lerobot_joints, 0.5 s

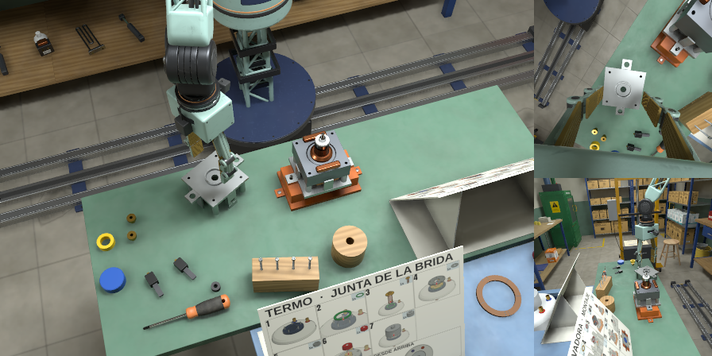R joints 23 46 103 0 31 40, 748 -305 143, 0 0 -100, 89 46 0, 97. Torso joints 235. Base. Camera 1534 -377 1286, -52 14 -85, 30 95 -3
{"j1.pos": 23.0, "j2.pos": 46.1, "j3.pos": 102.7, "j4.pos": -0.2, "j5.pos": 31.4, "j6.pos": 39.7, "grip.pos": 55, "t1.pos": 234.7, "forward.pos": 0.0, "left.pos": 0.0, "turn_left.pos": 0.0}

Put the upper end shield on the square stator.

{"j1.pos": 23.0, "j2.pos": 48.2, "j3.pos": 102.7, "j4.pos": -0.2, "j5.pos": 29.4, "j6.pos": 39.7, "grip.pos": 82, "t1.pos": 234.7, "forward.pos": 0.0, "left.pos": 0.1, "turn_left.pos": 0.0}
